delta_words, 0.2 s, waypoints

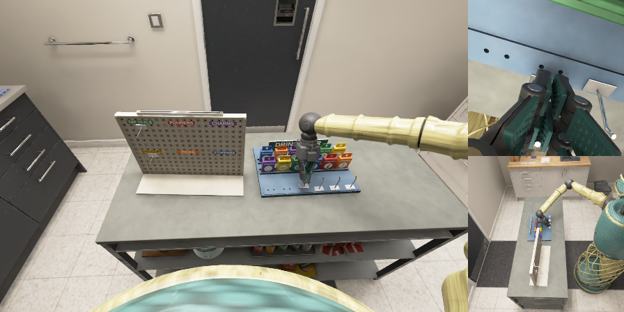R 298 707 546, 3 91 -41, 100 -1 6, 3. Base. Camera 792, 0 73 69, 100 0 0

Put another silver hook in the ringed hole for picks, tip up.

R left 31 up 15 away 2 tipaway 5 cw 1 close 3 B500500500
